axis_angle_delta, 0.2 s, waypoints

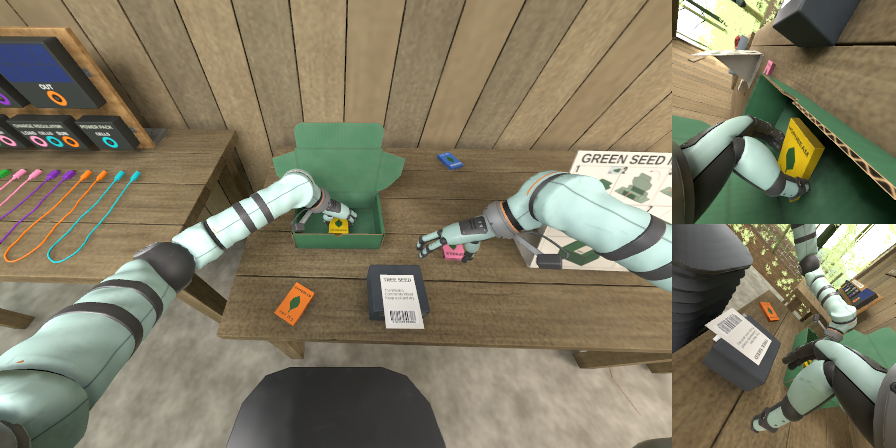R 384 -226 142, 0 0 -100, 17 99 0, 76, tips 13 -5 104, 17 84 105, 3 83 105. L 558 -8 29, 27 0 -96, 1 100 0, 51, tips 13 -8 105, 18 -72 105, 4 -71 105. Base. Head 0 44. Camera 153 -1 557, 60 0 -80, 0 -100 0

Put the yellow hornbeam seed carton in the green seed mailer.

right position: 0.0 0.0 0.0; gripper: 7.6; thumb: 0.0 -0.1 0.0; index: 0.0 0.0 0.0; middle: 0.0 0.0 0.0
left position: 0.0 0.0 -1.0; rotation: 0.08 -0.83 0.55 0.1; gripper: 3.7; thumb: 0.1 -0.8 0.0; index: 0.0 0.6 0.0; middle: 0.0 0.3 0.0
base: 0.0 0.0 0.0
